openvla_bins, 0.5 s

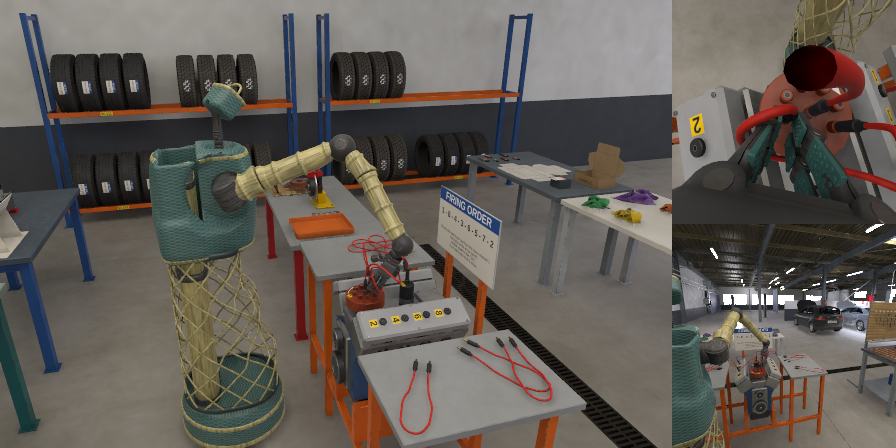R 161 266 2065, -46 78 43, 24 -35 90, 15. Base. Camera 1128, -1 -93 -37

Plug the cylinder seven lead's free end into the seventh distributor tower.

129 136 130 128 128 128 0 128 128 128
